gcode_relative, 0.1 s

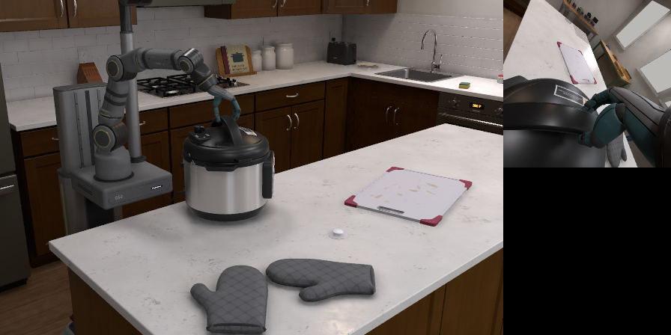R 489 205 318, 0 1 -100, 69 73 1, 32, tips 0 17 103, 19 59 105, 7 65 106. Base. Camera 1876 -872 753, -72 61 -33, 65 76 0

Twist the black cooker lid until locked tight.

G91 G1 X-0.1 Y-0.4 Z0.1 A0.3 B-0.3 C1.9 S34.2
M100 (thumb) 0.1 -1.8 0.3
M100 (index) 0.6 2.0 0.6
M100 (middle) 0.5 2.0 0.2
